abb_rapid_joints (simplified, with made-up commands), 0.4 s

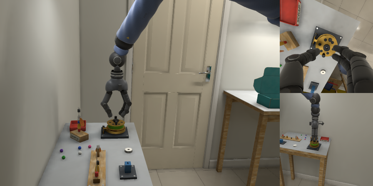R joints 112 14 130 92 44 20 -19, 666 -729 113, 0 1 -100, -100 -4 0, 38, tips 0 -31 177, 15 30 178, -15 30 178. Torso joints 813. Base. Camera 1007 336 505, -39 -89 -25, -92 39 5
MoveAbsJ [112.1,13.9,130.3,92.0,43.8,19.8,-18.9], v10, fine, tool0;
g_MoveTo 38.3;
Set_thumb [0.0,-31.1,176.6];
Set_index [15.2,29.7,178.3];
Set_middle [-15.2,29.7,178.3];
Set_torso [813.0];
Set_base [0.0,0.0,0.0];

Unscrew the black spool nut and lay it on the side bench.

MoveAbsJ [108.4,13.8,130.2,90.5,45.3,17.1,-17.3], v80, fine, tool0;
g_MoveTo 38.2;
Set_thumb [0.0,-31.2,176.0];
Set_index [15.2,29.4,178.6];
Set_middle [-15.2,29.3,178.6];
Set_torso [814.4];
Set_base [0.1,0.0,0.0];
